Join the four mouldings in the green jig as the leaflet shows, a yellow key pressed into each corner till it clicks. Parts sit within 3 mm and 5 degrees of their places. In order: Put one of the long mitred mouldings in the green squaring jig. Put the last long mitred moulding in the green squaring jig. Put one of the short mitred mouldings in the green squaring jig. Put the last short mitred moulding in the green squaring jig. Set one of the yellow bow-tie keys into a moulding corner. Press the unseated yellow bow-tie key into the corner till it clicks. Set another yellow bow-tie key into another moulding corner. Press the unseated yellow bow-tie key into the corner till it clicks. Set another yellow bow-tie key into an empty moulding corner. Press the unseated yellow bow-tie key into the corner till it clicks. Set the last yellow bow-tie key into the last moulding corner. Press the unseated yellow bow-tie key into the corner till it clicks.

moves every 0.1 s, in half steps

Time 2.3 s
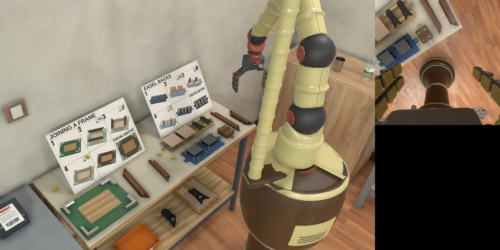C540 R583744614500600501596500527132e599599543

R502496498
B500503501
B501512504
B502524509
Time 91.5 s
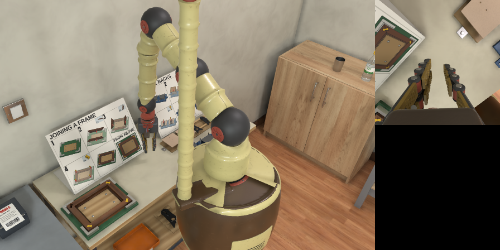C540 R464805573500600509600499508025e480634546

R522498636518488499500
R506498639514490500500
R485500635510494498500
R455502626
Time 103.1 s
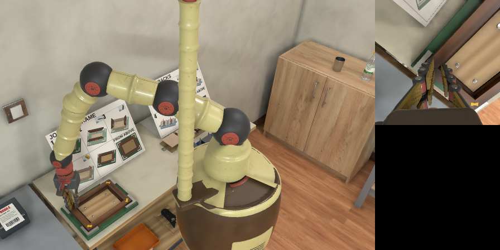C540 R388815488498600500600502502014e439654483

R516464499499500496540
R516424499500500498540
R520394497502500500540
R533390494502500500540
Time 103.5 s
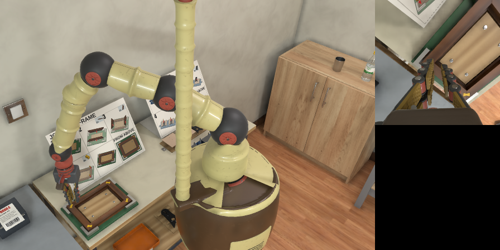C540 R390803488500600500600500502016e444642483

R539398491500500500540
R533418494500500500540
R526438495500500498539
R518466497
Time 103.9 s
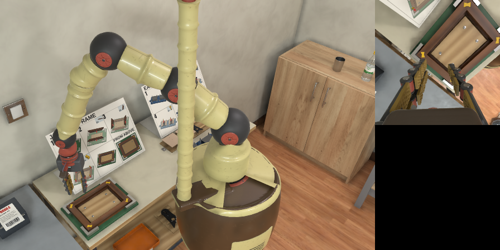C540 R397787487499600500600501502048e452627482

hold
hold
hold
hold
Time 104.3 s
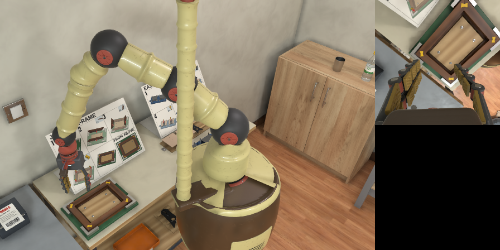C540 R398785487500600500600500502069e453626481

hold
hold
hold
hold
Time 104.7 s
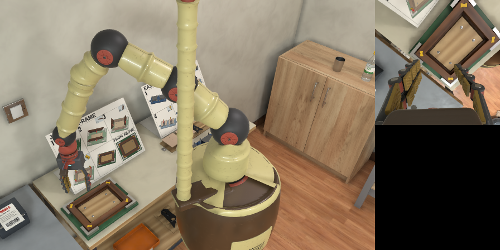C540 R398785487500600500600500502069e453626481

hold
hold
hold
hold
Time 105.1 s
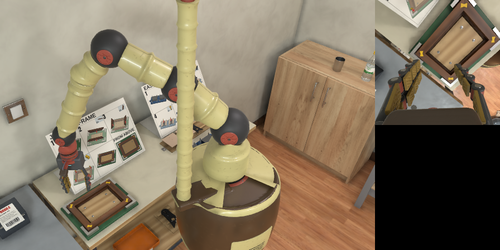C540 R398785487500600500600500502069e453626481

done
